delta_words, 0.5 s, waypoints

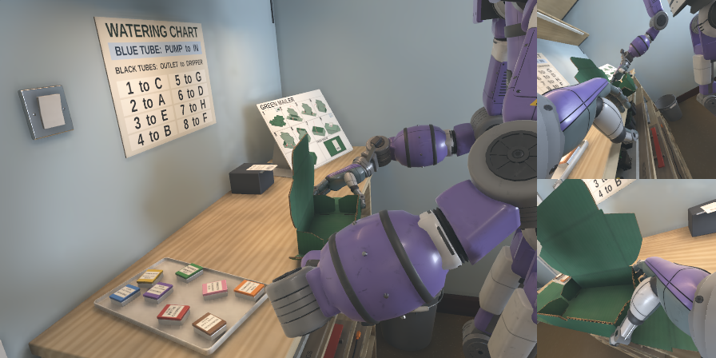R 137 388 956, -24 56 -79, -96 0 29, 96, tips 11 -19 119, 22 118 116, 5 117 120, -12 114 118. L 70 411 598, 13 87 48, -23 50 -84, 46, tips 15 -16 125, 23 -77 125, 6 -77 126, -10 -40 66. Base. Camera 1241, -3 30 95, 99 11 0

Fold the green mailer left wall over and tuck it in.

R down 2 near 3 cw 6t500515505i499493503m500491502r500499501 L left 42 up 50 away 45 cw 6 open 2t500500500m500496501r500500500 B500500500
